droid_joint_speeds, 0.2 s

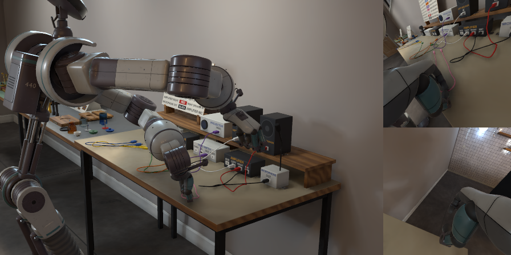R joints 127 77 -126 122 -129 94 -36, 579 -513 1037, 25 0 -97, -1 -100 0, 20, tips 24 30 133, 25 86 135, 9 54 93. L joints 77 -17 -107 84 -135 115 -10, 439 -311 805, 18 -9 -98, -47 -89 0, 0, tips 23 -47 132, 28 -67 134, 9 -54 81. Torso joints 524. Base. Camera -589 -1731 1571, 57 78 -26, 81 -59 0

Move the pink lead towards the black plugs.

[0.00, 0.00, 0.00, 0.00, 0.00, 0.00, 0.00, 0.83, 0.000, 0.000, 0.000, 0.000, 0.000, 0.000, 0.000, 0.000, 0.000, 0.00, 0.00, 0.00, 0.00, 0.00, 0.00, 0.00, 0.82, 0.002, 0.052, 0.010, -0.005, -0.056, 0.004, -0.005, -0.004, 0.019, 0.000, 0.000, 0.000, 0.00]
